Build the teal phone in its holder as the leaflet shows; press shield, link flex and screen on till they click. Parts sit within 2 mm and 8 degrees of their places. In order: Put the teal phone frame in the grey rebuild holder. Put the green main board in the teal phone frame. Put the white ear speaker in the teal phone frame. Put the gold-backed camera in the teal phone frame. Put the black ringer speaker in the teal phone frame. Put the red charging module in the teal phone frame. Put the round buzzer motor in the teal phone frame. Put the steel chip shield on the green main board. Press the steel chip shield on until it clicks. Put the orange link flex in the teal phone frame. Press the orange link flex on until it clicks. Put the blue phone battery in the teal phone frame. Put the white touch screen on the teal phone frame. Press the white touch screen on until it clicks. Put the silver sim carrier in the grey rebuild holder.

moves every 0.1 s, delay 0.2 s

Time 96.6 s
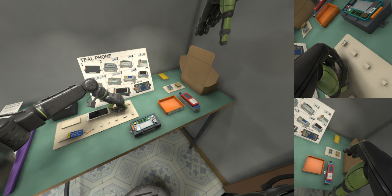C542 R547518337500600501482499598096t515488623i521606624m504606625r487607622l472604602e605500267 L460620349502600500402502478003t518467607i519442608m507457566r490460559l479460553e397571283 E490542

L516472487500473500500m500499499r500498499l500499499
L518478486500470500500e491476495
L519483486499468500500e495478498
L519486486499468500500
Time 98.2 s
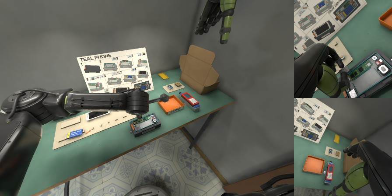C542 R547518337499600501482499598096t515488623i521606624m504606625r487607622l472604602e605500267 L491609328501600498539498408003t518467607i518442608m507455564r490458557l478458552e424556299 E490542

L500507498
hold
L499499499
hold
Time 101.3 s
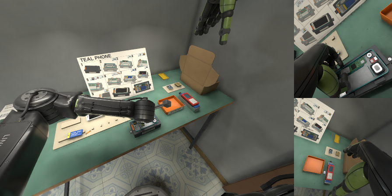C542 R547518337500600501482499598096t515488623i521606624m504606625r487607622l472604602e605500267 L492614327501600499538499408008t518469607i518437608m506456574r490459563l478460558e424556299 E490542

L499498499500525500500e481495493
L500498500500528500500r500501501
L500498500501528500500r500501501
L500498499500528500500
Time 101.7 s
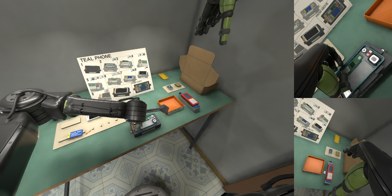C542 R547518337500600501482499598096t515488623i521606624m504606625r487607622l472604602e605500268 L492614328500600499505499400008t518469607i518437608m506456574r490459565l478460559e416555296 E490542

L499497500500529500500e479495489
L499497500500529500500
L500497499500529500500
L500497499500529499500
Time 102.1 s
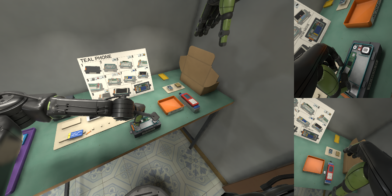C542 R547518337500600501482499598096t515488623i521606624m504606625r487607622l472604602e605500267 L492613328499600499462499407008t518469607i518437608m506456574r490460566l478460559e407553291 E490542

L499498500500529499500
L499498500500527500500
L500497500500524500500e497497498
L500498499500520500500
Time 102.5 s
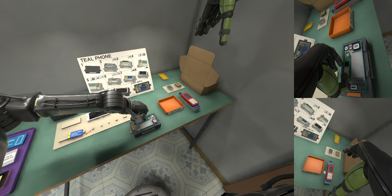C542 R547518337500600501482499598096t515488623i521606624m504606625r487607622l472604602e605500268 L493612328500600499427499432008t518469607i518437608m506456574r490460566l478460559e402552289 E490542

L499499499501514500500
L499499499501509500500
L499498499500504500500
hold
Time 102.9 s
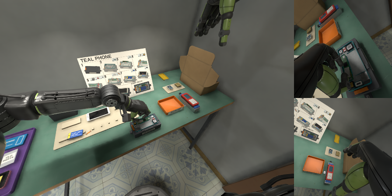C542 R547518337500600501482499598096t515488623i521606624m504606625r487607622l472604602e605500267 L493612328500600500412500453008t518469607i518437608m506456574r490460566l478460559e402553288 E490542

hold
L500500499500501499500t500495500i501505500
L499501499501502498500
L499503499502503497500i500505500
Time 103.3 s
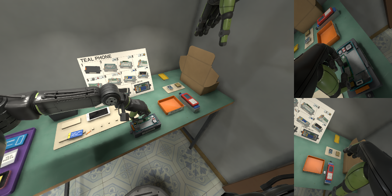C542 R547518337500600501482499598096t515488623i521606624m504606625r487607622l472604602e605500267 L493612328501600499410500456006t518468607i518438608m506456574r490460566l478460559e402553288 E490542

L499504499501505498500
L499503499500505499500
L500503499500503500500t500503499i500501499
L500503499500502500500t500500498i501504498m500500499r500500499l501500499
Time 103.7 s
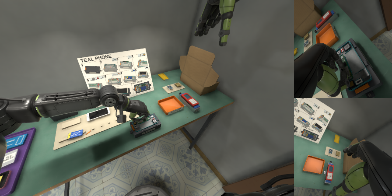C542 R547518337500600501482499598096t515488623i521606624m504606625r487607622l472604602e605500267 L493614328504600501408504461000t518464607i518442608m506456574r490460566l478460559e401556288 E490542

L500503499t500500499i500501500m500501500r499500500l501501501
L499502499t500498499i500502499m500500499r500500499l501500500
L499502498t500497499i500502499m500500497r500500497l500500498
L499501499t500499501i500499500m500500501r500499500l500500501
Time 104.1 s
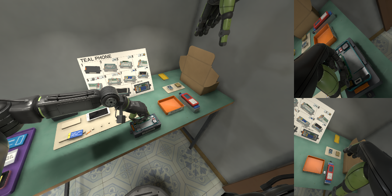C542 R547518337500600501482499598096t515488623i521606624m504606625r487607622l472604602e605500267 L493615328504600500407504463000t518465605i519444607m506457574r490460566l479461559e401557288 E490542

L499501499m500500502r500500501l500500501
L500501499
L499499499
Li500498501
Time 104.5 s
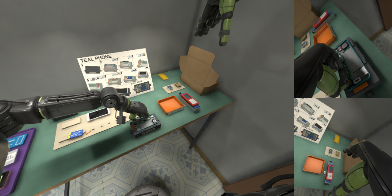C542 R547518337500600501482499598096t515488623i521606624m504606625r487607622l472604602e605500268 L493616329504600501407504463000t518463606i519443607m506457574r490460566l479461560e401558288 E490542

hold
Lt500501501
Li499500501
Lt499501501
hold
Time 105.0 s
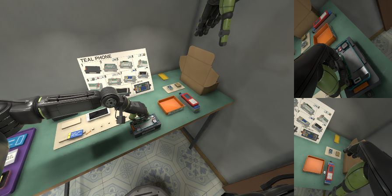C542 R547518337500600501482499598096t515488623i521606624m504606625r487607622l472604602e605500268 L493616329504600501407504463000t518463606i519443608m506457574r490460566l479461560e401557288 E490542

L500500499
hold
L499500499500498500500t500500501
L499500499500495500500i499499501
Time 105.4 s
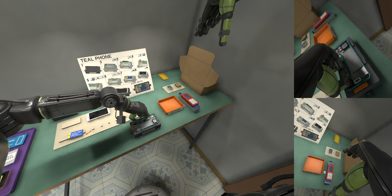C542 R547518337500600501482499598096t515488623i521606624m504606625r487607622l472604602e605500268 L493616329504600501407504463000t517463606i518443608m506457574r490460566l479461560e401557288 E490542

L499500498500494500500
L499500498501494500500
L499501499500494500500
L500500499500495500500
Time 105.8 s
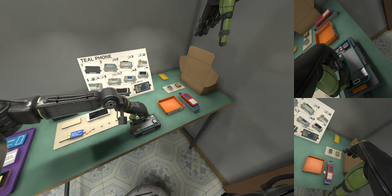C542 R547518337500600501482499598096t515488623i521606624m504606625r487607622l472604602e605500268 L493616328503600501410504456000t517463607i518443608m506457574r490460566l479461560e400557288 E490542

L500500499500494500500
L499500499500494500500t501501500
hold
Li500499500
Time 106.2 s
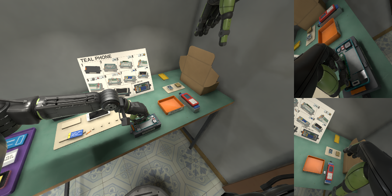C542 R547518337500600501482499598096t515488623i521606624m504606625r487607622l472604602e605500268 L493616328503600501414503448000t517463607i518443608m506457574r490460566l479461560e401556288 E490542

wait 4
L499500498
hold
L499501499
L499502499
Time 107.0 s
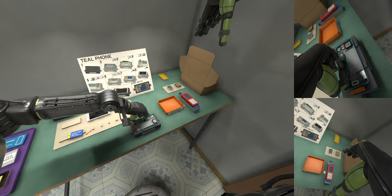C542 R547518337500600501482499598096t515488623i521606624m504606625r487607622l472604602e605500268 L493616328503600501415503448000t518463606i519442608m506457574r490460566l479461560e400556287 E490542

L499504499t499501501
L499505499i499500501
L499507499
L499509499t500499500i500501500m500500499
L499511499t500497499i500503499m500500497r500500498l500500498
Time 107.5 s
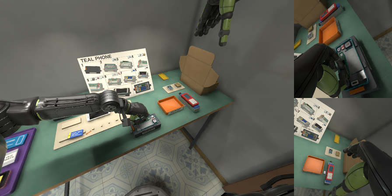C542 R547518337500600501482499598096t515488623i521606624m504606625r487607622l472604602e605500268 L493616329504600502415504448000t517463606i518443607m506457574r490460566l479461560e400557288 E490542

L499513499r500500497
L498514499m500500497l501500497
L498515498t501499501m500500497r500500497
Li500500502m500500497r500500497l501499498
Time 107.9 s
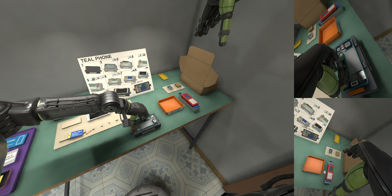C542 R547518338500600501482499598096t515488623i521606624m504606625r487607622l472604602e605500268 L493617329504600502415505448000t517460603i519446604m506457571r490460563l479461557e400558288 E490542

L497511498m500500497r500500497l500500498
L497509498
L497506498m500500497r500499498l500500498
L497504498
